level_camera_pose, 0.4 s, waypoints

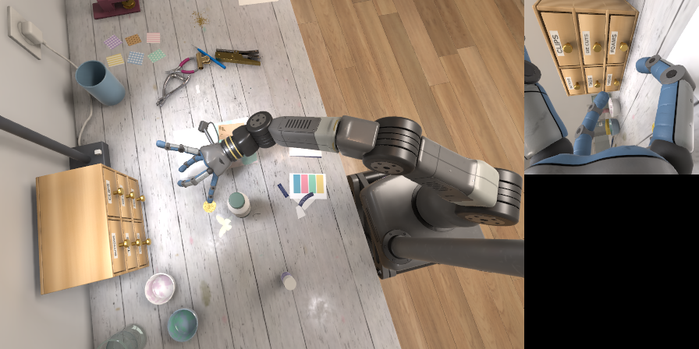R -183 612 130, -86 22 -47, 47 72 -52, 126, tips 0 -102 102, 44 0 123, 0 97 108, -14 0 123. Camera 1447, 2 97 22, 100 -2 0
R454653282414522453547572448126t500500500i500500500m500500500r500500500

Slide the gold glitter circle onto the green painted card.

R460653287415529457548576456126m500504497
